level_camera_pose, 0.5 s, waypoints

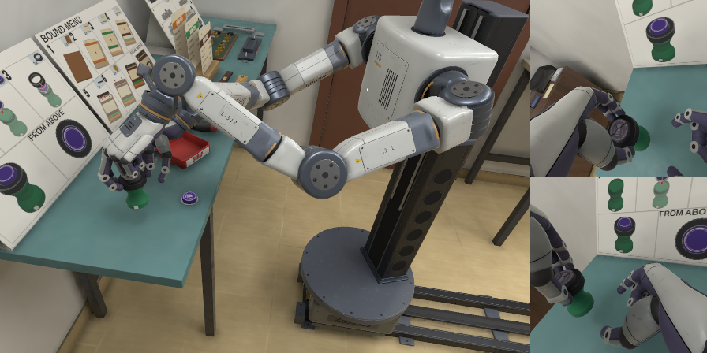R -229 524 626, -2 68 -74, -100 0 3, 37, tips 15 11 124, 15 82 126, 6 43 74, -10 40 66, -21 39 59. L -229 469 555, 0 100 0, 79 0 61, 45, tips 15 -17 124, 24 -76 126, 6 -76 125, -10 -41 57, -21 -40 52. Base. Camera 599, 4 63 78, 100 -7 0
R443631407498568426400500503037t500500500i500500500m500500500r500500500l500500500 L443617389500600500579500561045t500500500i500500500m500500500r500500500l500500500 B500500500

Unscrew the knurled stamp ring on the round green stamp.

Rr499500500 L448617388501600500600499497030t501482497i499510499m500509498
